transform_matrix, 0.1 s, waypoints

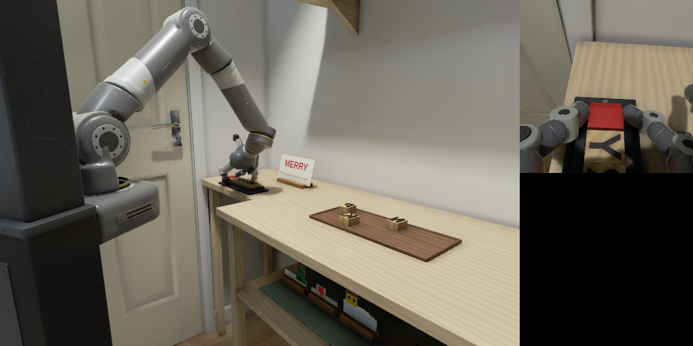R 692 14 38, 42 66 -62, 85 -52 1, 36, tips 0 -31 176, 30 94 176, 0 29 178, -30 95 176. Base. Camera -418 -599 306, 90 40 -20, 40 -92 -2
matrix: 0.315 0.851 0.420 0.692 0.532 -0.525 0.664 0.014 0.786 0.015 -0.618 0.038; gripper: 0.036; thumb: 0.000 -0.031 0.176; index: 0.030 0.094 0.176; middle: 0.000 0.029 0.178; ring: -0.030 0.095 0.176
base: 0.000 0.000 0.000

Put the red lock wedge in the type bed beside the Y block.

matrix: 0.312 0.855 0.414 0.692 0.533 -0.519 0.668 0.013 0.786 0.012 -0.618 0.037; gripper: 0.040; thumb: 0.000 -0.034 0.176; index: 0.030 0.095 0.177; middle: 0.000 0.031 0.178
